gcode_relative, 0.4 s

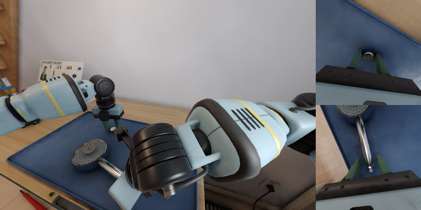R 406 80 28, 26 39 -88, 85 -53 1, 48. L 628 206 18, 0 0 -100, -9 -100 0, 40. Base. Camera 255 0 347, 88 0 -48, 0 -100 0

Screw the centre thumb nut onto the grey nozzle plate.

T1 G91 G1 X0.0 Y0.0 Z0.0 A0.0 B0.0 C0.0 S0.2
T2 G91 G1 X0.2 Y0.1 Z-0.4 A0.0 B0.0 C0.0 S0.3
